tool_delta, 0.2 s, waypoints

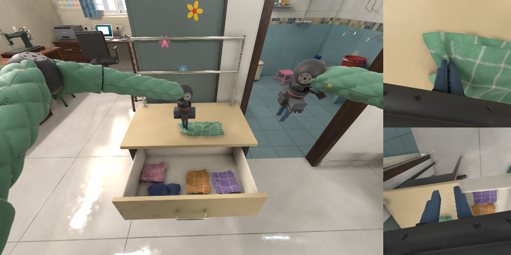R 389 395 556, -1 98 20, 3 20 -98, 25. L -37 552 674, 0 100 -1, 100 0 0, 2. Base. Head 0 39. Camera 1366, 0 64 77, 100 0 0

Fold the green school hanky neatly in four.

R500500500 L500502500500500500502 B500500500
